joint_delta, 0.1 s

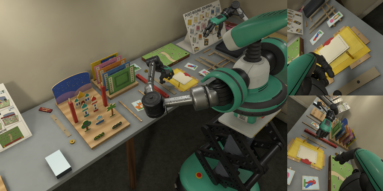R joints 51 58 -8 96 111 -95 -47, 481 -287 225, 5 25 -97, 23 94 26, 96, tips 15 -12 123, 24 105 125, 7 106 125, -10 40 66, -22 39 59. L joints 76 53 -70 103 103 -67 -49, 479 115 48, 0 0 -100, 0 100 0, 16, tips 17 -25 106, 17 -68 108, 6 -43 74, -10 -40 66, -21 -39 60. Torso joints 193. Base. Camera -298 953 992, 56 -47 -68, -65 -76 0

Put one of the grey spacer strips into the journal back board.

R500500500500500500500499t500500500i500501500m500500500r500500500l500500499 L493498497496496506495499t500500500i500500500m500500499r500500500l500499500 B500500500
